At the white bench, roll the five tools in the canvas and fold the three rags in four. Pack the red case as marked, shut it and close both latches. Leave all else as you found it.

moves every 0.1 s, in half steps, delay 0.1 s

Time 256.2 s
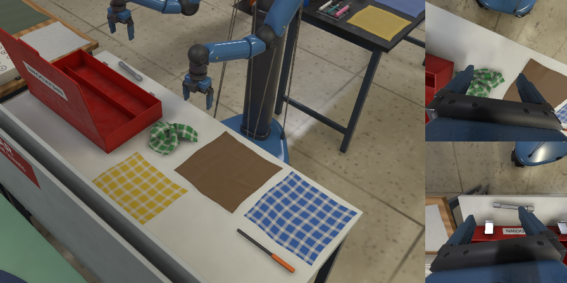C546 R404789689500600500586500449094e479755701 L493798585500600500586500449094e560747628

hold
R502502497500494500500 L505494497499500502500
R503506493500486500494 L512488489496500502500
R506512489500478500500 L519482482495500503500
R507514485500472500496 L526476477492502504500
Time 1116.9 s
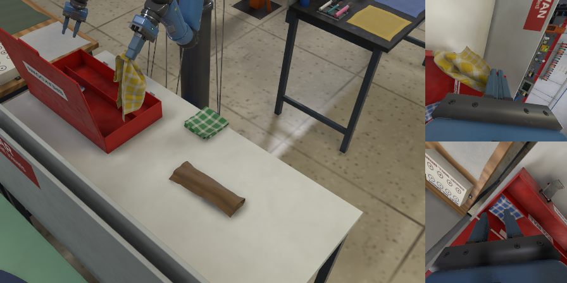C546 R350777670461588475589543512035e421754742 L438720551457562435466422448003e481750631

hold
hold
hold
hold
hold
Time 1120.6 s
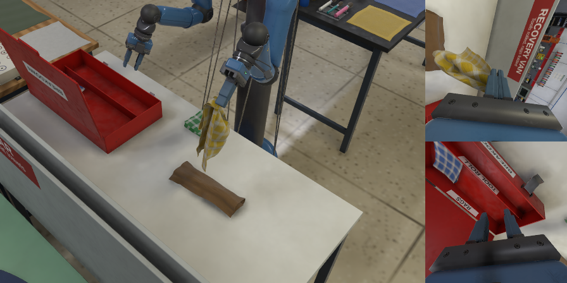C546 R426777612461588475589543512035e498754684 L514720493456562435466421449003e557750573

B495557500
B495558499
B495557499
B495557500
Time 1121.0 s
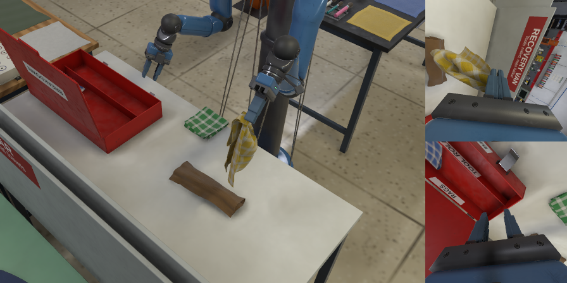C546 R447777596461588475589543512035e518754668 L535720477456562435466422448003e578750557

B495557500
B496557500
B496556500
B495554500
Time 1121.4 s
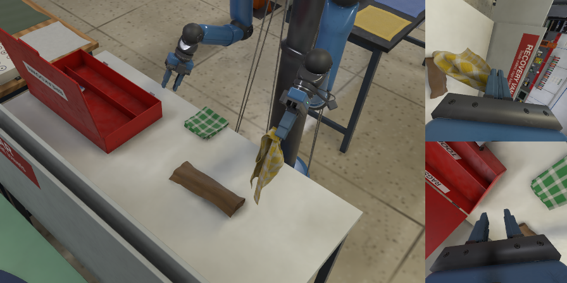C546 R467777581460588475589543512035e539754652 L555720462456562435466421449003e598750542

B495553499
B496552499
B496550500
B496549500
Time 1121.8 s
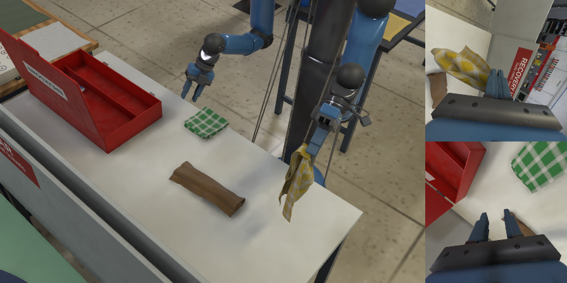C546 R487777566460588475589543512035e558754638 L574720447456562435466422449003e617750527

B496547500
B496545500
B496543500
B496541500
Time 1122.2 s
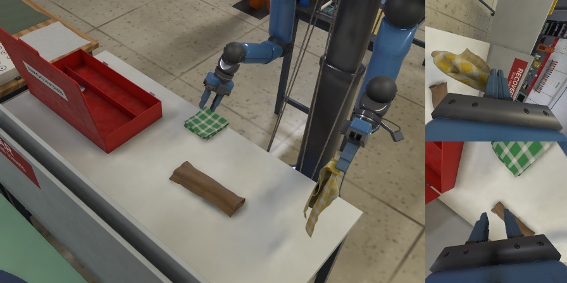C546 R503777553460588475589543512035e575754625 L591721434456562435466422448003e634750514

B497538500
B497536500
B497533500
B497530500
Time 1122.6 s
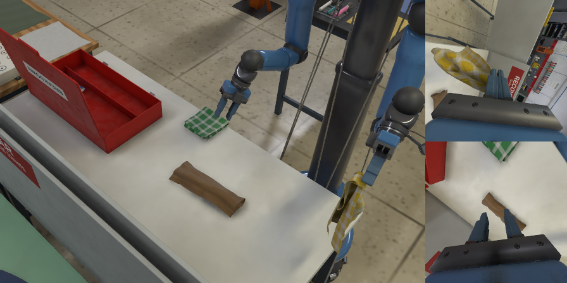C546 R517777543460588475589543512035e589754614 L605720423456562435466421449003e648750503

B498528499
B498526499
B498522500
B498519500
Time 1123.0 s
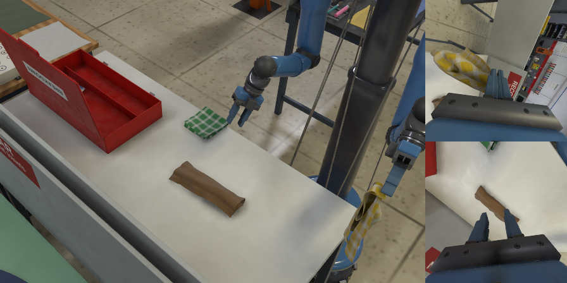C546 R527777535460588476589543512035e599754606 L615720416456562435465422449003e658750495

B499516500
B499513500
B499510500
B499507500
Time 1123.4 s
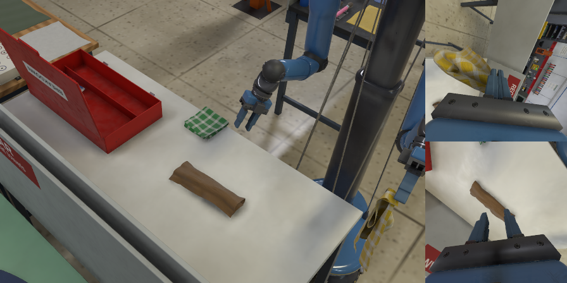C546 R533777530460588476589543512035e605754602 L621721411456562435465422449003e664750491

hold
hold
hold
hold
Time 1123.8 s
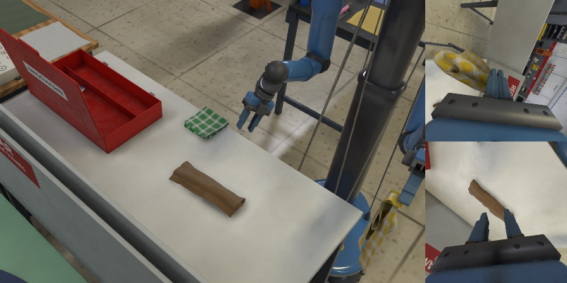C546 R535777529460588476589543512035e606754601 L622721410456562435465422449003e665750490

hold
hold
hold
hold
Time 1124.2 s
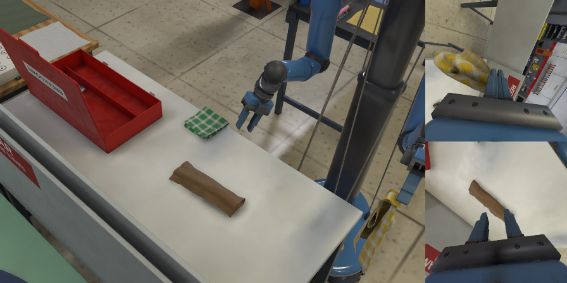C546 R534777530460589475589543512035e606754601 L622720410456562435465422449003e665750490

hold
hold
hold
hold
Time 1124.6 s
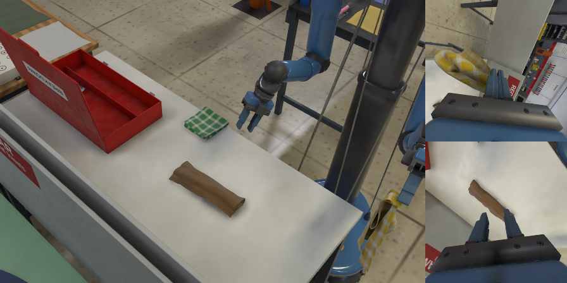C546 R535777530460588475589543512035e606754601 L622720410456562435465422449003e665750490

hold
hold
hold
hold
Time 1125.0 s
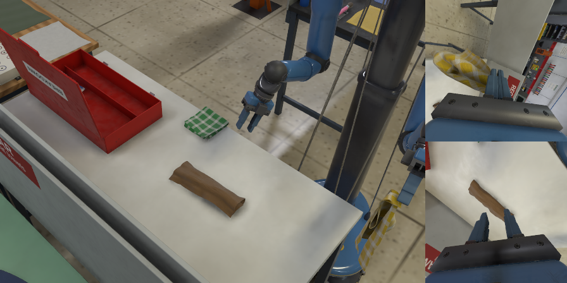C546 R535777530460588475589543512035e606754601 L622720410456562435465422449003e665750490

hold
hold
hold
hold
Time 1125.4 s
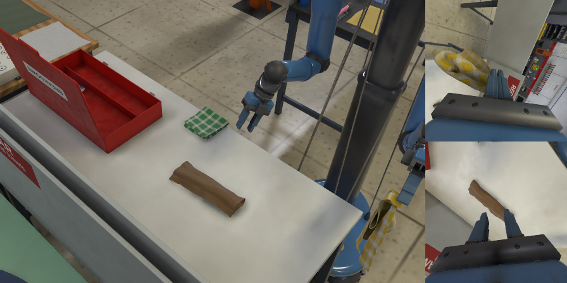C546 R535777530460588475589543512035e606754601 L622720410456562435465422449003e665750490

hold
hold
hold
hold
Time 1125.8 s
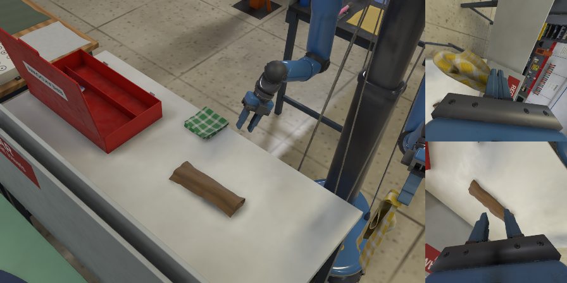C546 R535777530460588475589543512035e606754601 L622720410456562435465422449003e665750490

hold
hold
hold
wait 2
L495518506504498498500
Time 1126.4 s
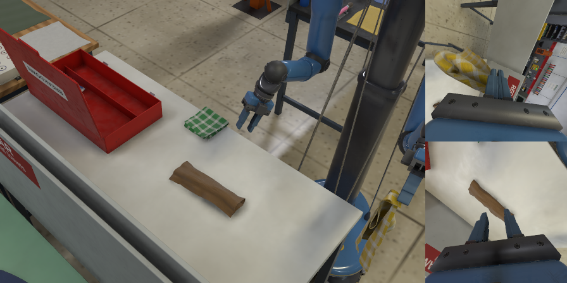C546 R535777530460588475589543512035e606754601 L622720410456562435465422449003e665750490

L490540512509498495500
L488558518513496490500
L485568522516496490500
L483572522517496491500
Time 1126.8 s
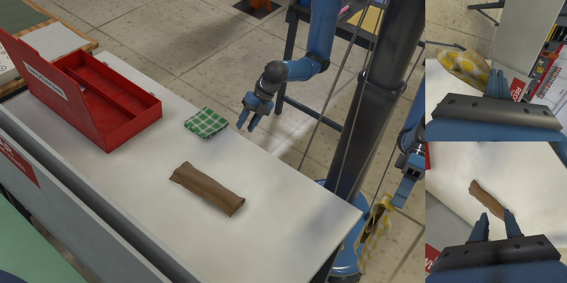C546 R535777530460588475589543512035e606754601 L620728412460568438463426443003e665751494

L483574522519496489500
L486574524517496488500
L487574523516496490500
L488572524517496491500
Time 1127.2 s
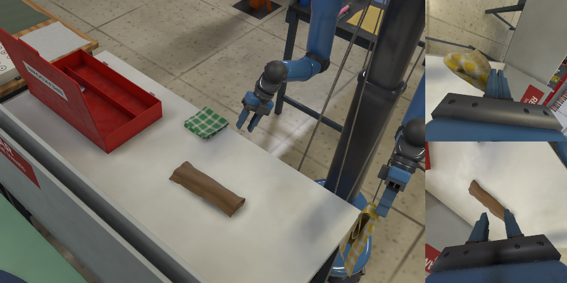C546 R535777530460588475589543512035e606754601 L616745418468578447459438433003e666753499

L492572527519496489500
L490572528519496489500
L490572528517496491500
L488570528517496491500
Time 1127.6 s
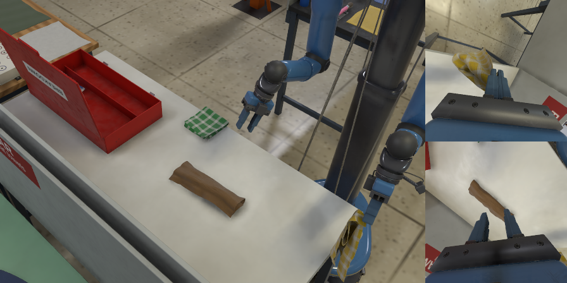C546 R535777530460588475589543512035e606754601 L614762423476587457457451424003e667753503

L483566530516496492500
L477560535513498493500
L472556542511500493500
L468554543511500496500
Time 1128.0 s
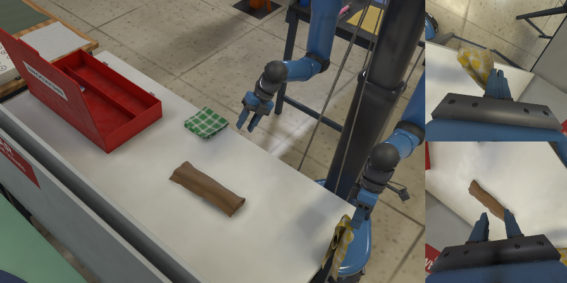C546 R535777530460588475589543512035e606754601 L610777430483593467457463418003e667754506

L467552545511500496500
L467552545512500494500
L467552545511500496500
L464546545508500496500
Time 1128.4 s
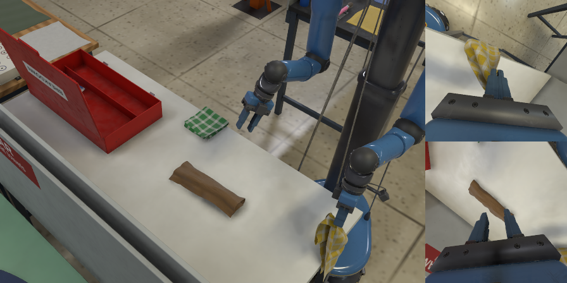C546 R535777530460588475589543512035e606754601 L603789440487596475455472415003e666754507

L460542547508502496500
L457538547508502496500
L456538549508500496500
L456538549507500498500
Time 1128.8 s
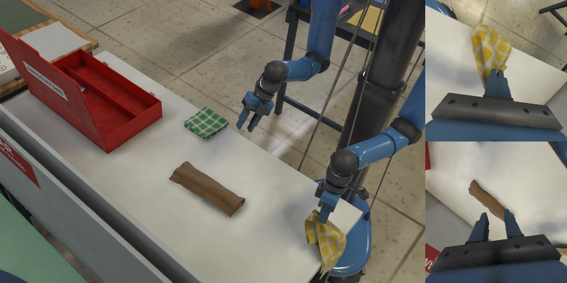C546 R535777530460588475589543512035e606754601 L594799450490598481454479414003e663754508

L457538547507500498500
L458538549507500498500
L456538549507500498500
L454534548507500498500
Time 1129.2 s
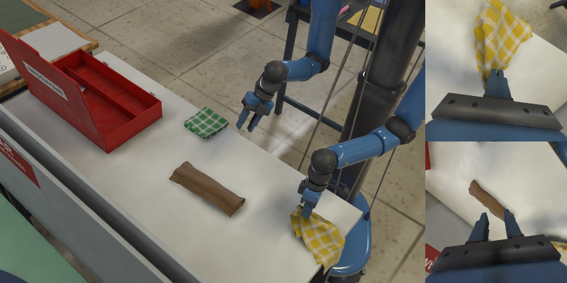C546 R535777530460588475589543512035e606754601 L584808461493599486454484413003e658753508

L453530549507500498500
L452524551
L449518551503500500500
L447518550503500500500
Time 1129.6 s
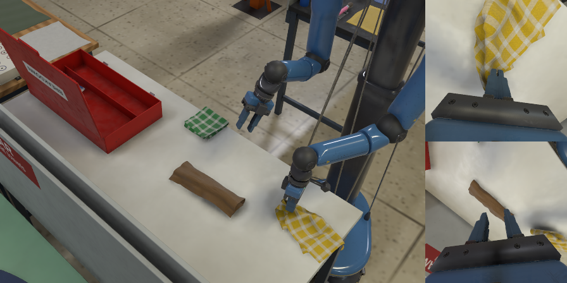C546 R535777530460588475589543512035e606754601 L573815472495599490453489412003e651751507

L448518548503500500500
L451516548503500500500
L455514543503500500500
L464512535
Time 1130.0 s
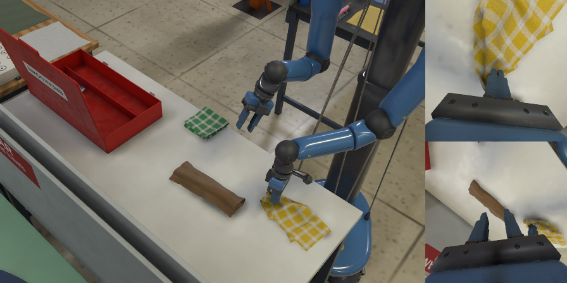C546 R535777530460588475589543512035e606754601 L562819484496600492453490412003e641747508

L473508527503500500500
L486504514
hold
L500500500
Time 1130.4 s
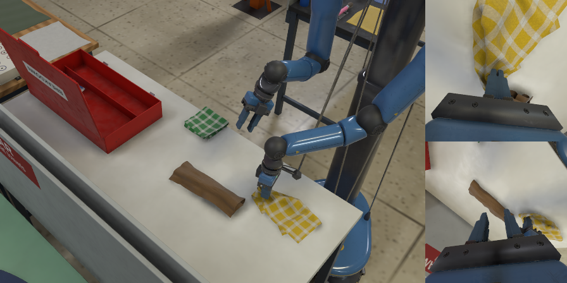C546 R535777530460589475589543512035e606754601 L556821490496600493453492412003e634744509

hold
L500500500500500500523
hold
L499502502
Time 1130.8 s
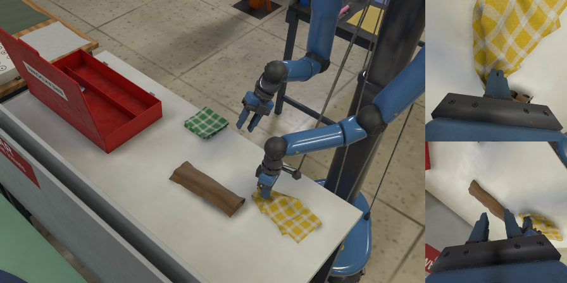C546 R535777530460588475589543512035e606754601 L556821489496600493453492412003e634744509

hold
hold
hold
hold
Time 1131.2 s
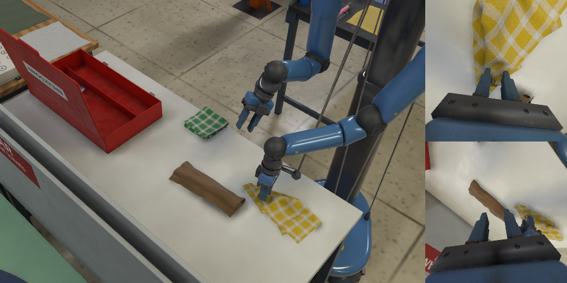C546 R535777530460588475589543512035e606754601 L555822490496600493453492412026e634744509

hold
hold
hold
R501502496501496498500 L501482498498502499504
R505504491501490498500 L502462494500504497509
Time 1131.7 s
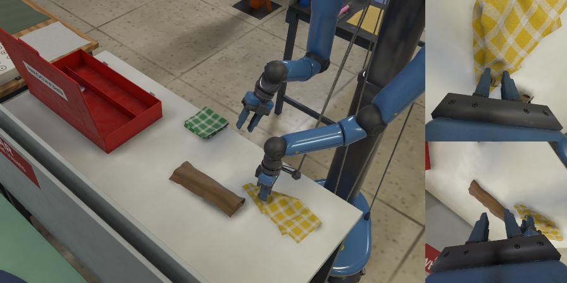C546 R535777530460588475589543512035e606754601 L555822490496600493453492412026e634744509

R507508485501486496500 L506450487501506498500
R506512479503484493503 L513446477500506500510
R506514474506482492500 L523452465499506502500
R508518471509480492500 L530462453499508502500
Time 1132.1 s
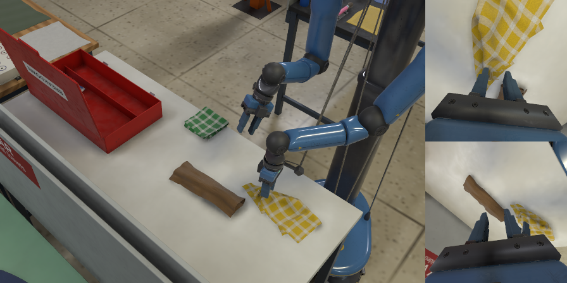C546 R536779527466590473589540521035e604754599 L557811487496600493450492414036e637745508

R509520469509480492500 L532466447498508499500
R509520469509480492504 L531464445498508499504
R508520468510480490500 L532464447500508500500
R508520468510480490500 L534468448500508500500
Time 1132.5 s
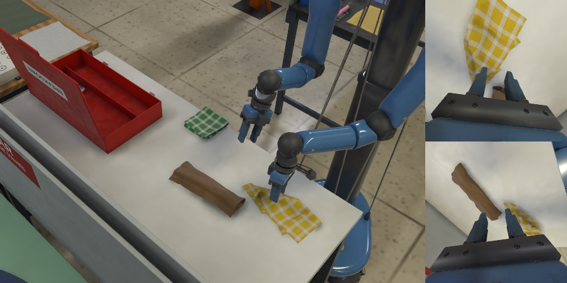C546 R537783520476594476587532537040e599755593 L564803475495600492445491417040e642747506

R511520468511480493500 L534474445497508500500
R513522467512478494500 L535482443497508500500
R517524465515476494500 L536492442498508499500
R517524465515476494500 L537498440500508500503
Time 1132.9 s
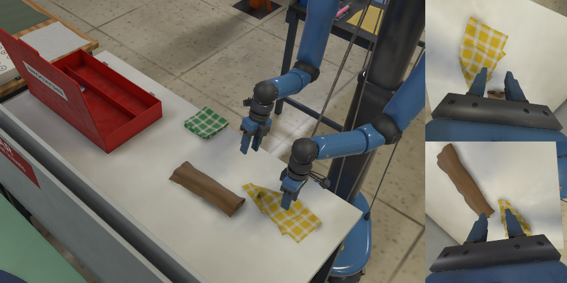C546 R540788512485597481581523554040e594755585 L571797463494600492440490421040e646748503

R516524467514478496500 L535500443500508500500
R515522468511480496500 L533500449500508500500
R513516474510484497500 L525498459498506499500
R511512483507486498500 L519498469498504499503
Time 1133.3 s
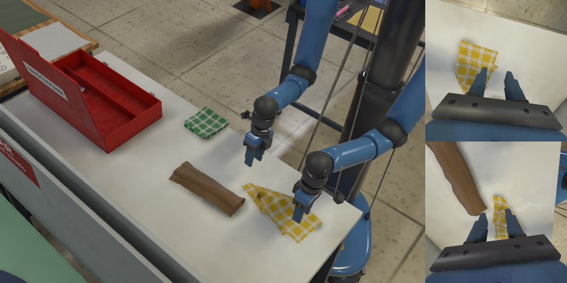C546 R543794505491599490571513569040e589754577 L579797451494600493435490425040e649749499

R505506491504492498500 L511500483500502500503
hold
hold
hold
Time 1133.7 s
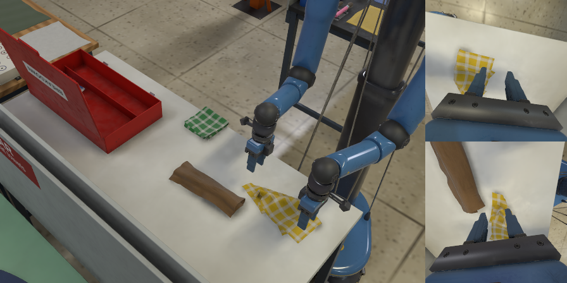C546 R545796502493600493567510574040e588753574 L582797446494600493433490426043e649749497

hold
hold
R502504497500508500500 L503510502501502498500
R505510494501514498500 L503524505501506498500
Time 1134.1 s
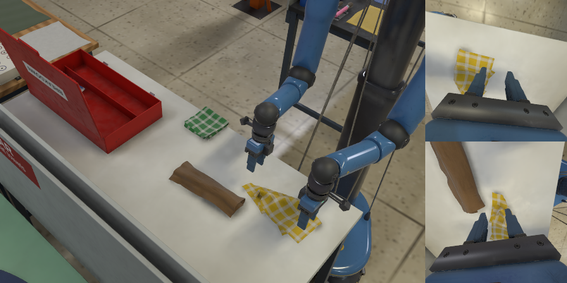C546 R545796502493600493568510573040e588753574 L582797446494600493433490426043e649749497

R507516491502520497500 L503536510502506497500
R506518489501524496497 L503542510502506497500
R506520489501526496500 L503544510504508498500
R509520489501526498500 L504544511504508498500
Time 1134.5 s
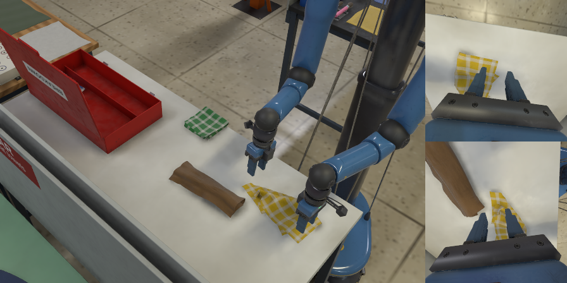C546 R546799500495600495579507561038e587753572 L582806448496600495429493430043e650749498

R510518488501528498500 L504542511502506497500
R510518488502528497497 L504540511504506495500
R510520488501528496500 L504534508
R510524488501528496500 L503528505501502498500
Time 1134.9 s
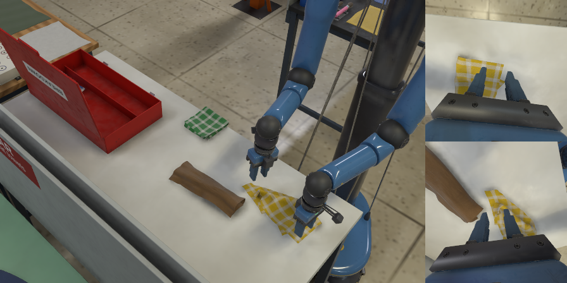C546 R548804497496600498590505543034e587752570 L583815451498600498426498433043e649748498

R511524486501528496500 L503528505
R511522486501528496496 L502526504501500498500
R510520488501526496500 L502524504
R509520489501524498500 L502522504501500498500
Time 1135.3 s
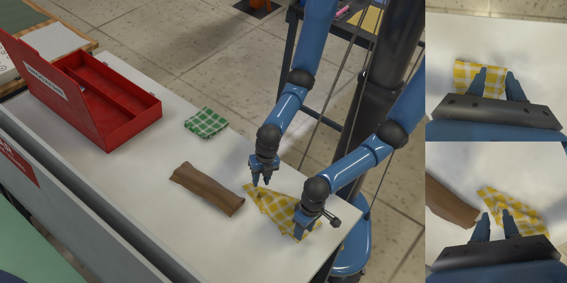C546 R550809494499600499598501522030e586751567 L584821451500600499425499433043e648748497

R509518489501520498500 L502522504
R507514491498514499500 L500520500
R504508495498508499500 L500510500
R500502500500502500500 L500502500
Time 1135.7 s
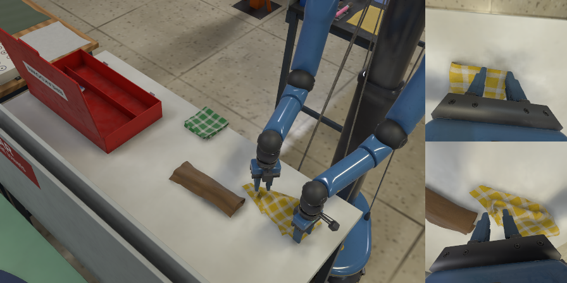C546 R552813492500600500600500509030e585751565 L584826452500600500425500433043e647748497

R500498500 L500500500500500500497
L500498500500500500508
hold
L502500501
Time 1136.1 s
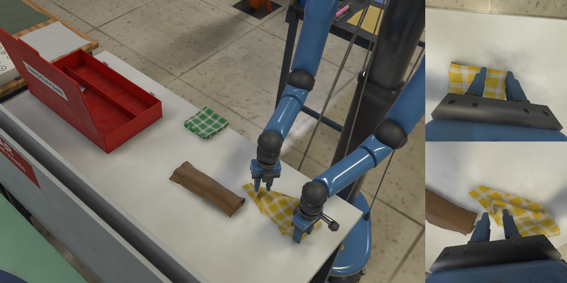C546 R552813492500600500600500508030e585751565 L584826452500600500425500433043e647748497

hold
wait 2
L500500500
L500504500
L500506500
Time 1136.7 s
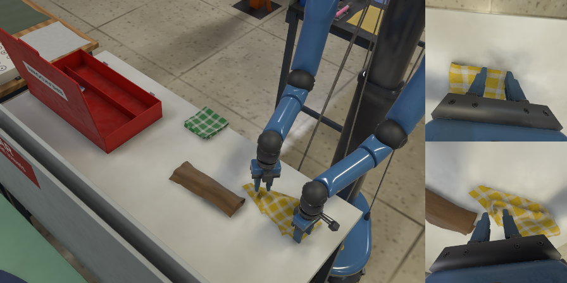C546 R552813492500600500600500508030e585751565 L584826452500600500425500433041e647748497

L500508500
L500508500500500500494
hold
hold
